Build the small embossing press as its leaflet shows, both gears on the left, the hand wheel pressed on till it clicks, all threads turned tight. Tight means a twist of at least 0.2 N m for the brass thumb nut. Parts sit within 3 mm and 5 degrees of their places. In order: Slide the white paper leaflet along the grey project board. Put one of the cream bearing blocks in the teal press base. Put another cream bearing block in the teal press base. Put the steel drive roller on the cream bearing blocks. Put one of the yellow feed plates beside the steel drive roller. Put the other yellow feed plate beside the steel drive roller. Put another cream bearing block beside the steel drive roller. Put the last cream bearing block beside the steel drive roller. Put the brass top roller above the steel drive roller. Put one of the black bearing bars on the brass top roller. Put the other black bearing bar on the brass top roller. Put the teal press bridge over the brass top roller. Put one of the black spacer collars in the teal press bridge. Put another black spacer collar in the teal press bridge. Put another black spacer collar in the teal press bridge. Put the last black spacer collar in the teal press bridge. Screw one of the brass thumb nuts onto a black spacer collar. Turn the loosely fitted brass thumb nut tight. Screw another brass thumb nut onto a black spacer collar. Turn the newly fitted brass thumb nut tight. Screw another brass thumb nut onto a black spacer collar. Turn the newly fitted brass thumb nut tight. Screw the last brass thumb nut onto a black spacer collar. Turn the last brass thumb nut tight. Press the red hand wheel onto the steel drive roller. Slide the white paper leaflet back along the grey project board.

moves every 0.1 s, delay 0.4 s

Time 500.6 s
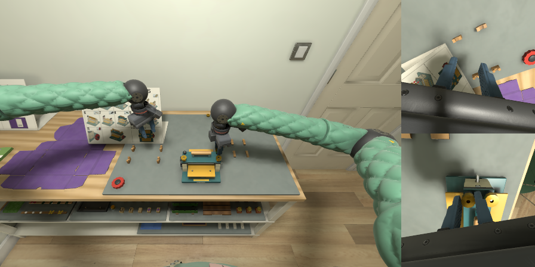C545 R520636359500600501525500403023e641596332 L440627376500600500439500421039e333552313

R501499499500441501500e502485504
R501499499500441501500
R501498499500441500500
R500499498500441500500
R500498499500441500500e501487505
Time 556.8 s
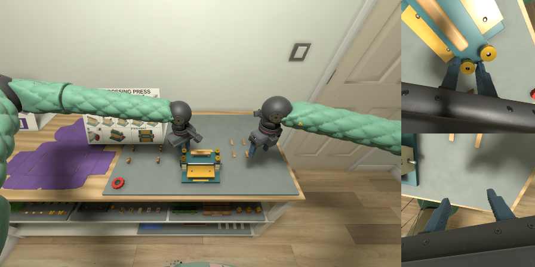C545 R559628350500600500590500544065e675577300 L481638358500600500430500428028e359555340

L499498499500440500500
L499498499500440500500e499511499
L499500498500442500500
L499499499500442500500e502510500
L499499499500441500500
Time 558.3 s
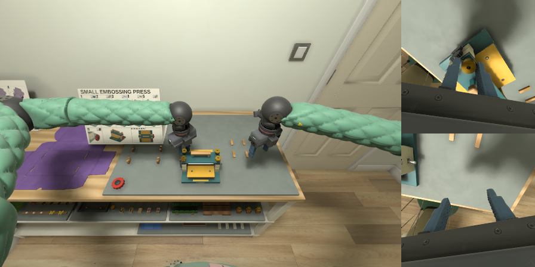C545 R559628350500600500590500544065e675577300 L481638358500600500570500572028e358571337

L500499498500558500500
L499499498500559500500
L499499499500561500500e501491503
L499499499500560500500
L499499499500559500500e504489504
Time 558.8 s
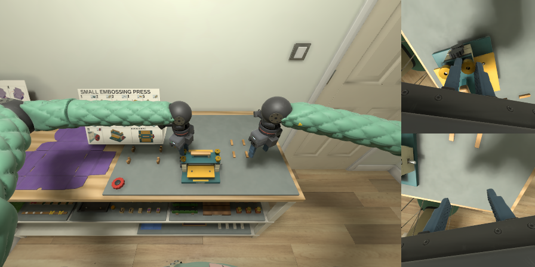C545 R560628350500600500590500544065e675577300 L481638359500600500559500581023e358571337

L499499499500558500500
L500499499500560500500e504490504
L500499499500559500500
L500499499500560500500e502492503
L500499499500559500500
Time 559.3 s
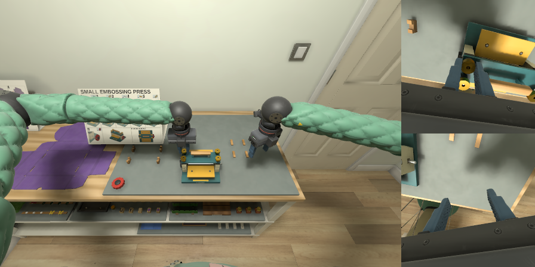C545 R560628350500600500590500544065e675577300 L481638359500600500600500490022e358566338

L500499499500560500500e505490504
L500499498500560500500
L500499498500559500500
L500499498500559500500e503492503
L500499498500559500500
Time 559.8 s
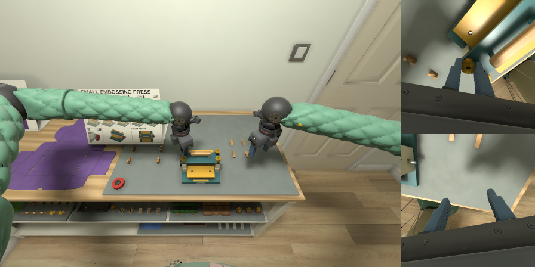C545 R560629350500600500590500544065e675577300 L481638359500600500541500409022e359561339

L500499498500559500500
L500499498500560500500e503492503
L500499497500560500500
L500499497500559500500
L500499497500559500500e505494503
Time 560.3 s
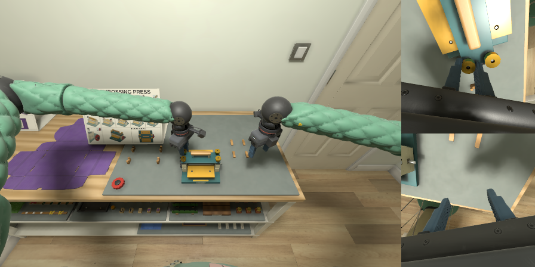C545 R560628350500600500590500544065e675577300 L481638359500600500442500419022e360555340

L500499497500560500500
L500499497499559500500
L499499497499560500500e505493503
L499499498500559500500
L499499499500495500500
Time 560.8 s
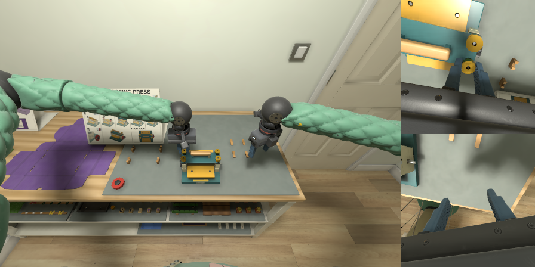C545 R560628350500600500590500544065e675577300 L481638359500600501401500511022e361551341

hold
hold
hold
hold
L499499499500501500500
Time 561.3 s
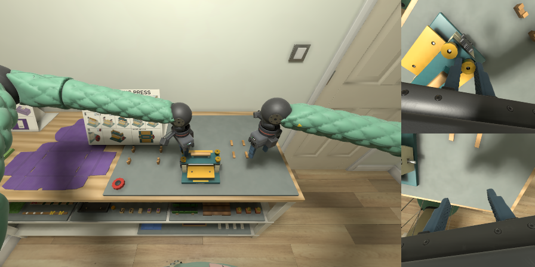C545 R559629350500600500590500544065e675577300 L481639359500600501438499579023e361549341

L499499499500504500500
L499499499500507500500
L499499499500508500500
hold
hold
